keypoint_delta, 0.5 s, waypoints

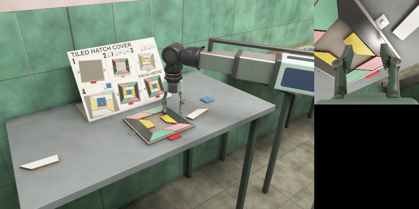R 52 490 887, -1 100 0, 100 1 -9, 52. Base. Camera 1384, -1 47 88, 100 3 0

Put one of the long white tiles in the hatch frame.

R602518538521500543483500457 B500500500
